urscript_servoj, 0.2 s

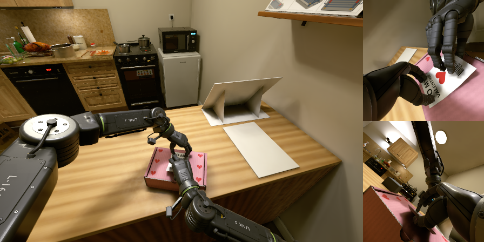R joints 15 27 -60 122 -45 -54 68, 468 3 948, 71 22 -67, 64 18 74, 30, tips 13 14 104, 20 56 105, 5 56 105, -8 34 54, -18 33 48. L joints 90 14 -113 66 -43 51 109, 540 -25 928, 0 0 -100, 22 98 0, 39, tips 13 -14 105, 20 -65 105, 5 -66 105, -8 -34 56, -18 -32 50. Torso joints 756. Base. Head -4 39. Camera 138 -5 1437, 77 -5 -63, -7 -100 0
servoj([0.2654, 0.4656, -1.0392, 2.1355, -0.7816, -0.9433, 1.1866]) # right
rq_move(162) # right
set_thumb([0.013, 0.014, 0.104]) # right
set_index([0.020, 0.056, 0.105]) # right
set_middle([0.005, 0.056, 0.105]) # right
set_ring([-0.008, 0.034, 0.054]) # right
set_little([-0.018, 0.033, 0.048]) # right
servoj([1.5669, 0.2452, -1.9637, 1.1513, -0.7562, 0.8923, 1.8939]) # left
rq_move(131) # left
set_thumb([0.013, -0.014, 0.105]) # left
set_index([0.020, -0.065, 0.105]) # left
set_middle([0.005, -0.066, 0.105]) # left
set_ring([-0.008, -0.034, 0.056]) # left
set_little([-0.018, -0.032, 0.050]) # left
set_torso([0.756])
set_base([0.000, 0.000, 0.0000])
set_head([-0.0668, 0.6805])

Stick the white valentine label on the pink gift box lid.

servoj([0.2680, 0.4656, -1.0382, 2.1340, -0.7762, -0.9430, 1.1853]) # right
rq_move(176) # right
set_thumb([0.013, 0.020, 0.104]) # right
set_index([0.019, 0.056, 0.105]) # right
set_middle([0.005, 0.057, 0.105]) # right
set_ring([-0.008, 0.034, 0.055]) # right
set_little([-0.018, 0.033, 0.049]) # right
servoj([1.5516, 0.2407, -1.9601, 1.1333, -0.7530, 0.8975, 1.8776]) # left
rq_move(137) # left
set_thumb([0.012, -0.016, 0.105]) # left
set_middle([0.006, -0.067, 0.106]) # left
set_ring([-0.008, -0.033, 0.056]) # left
set_little([-0.017, -0.032, 0.049]) # left
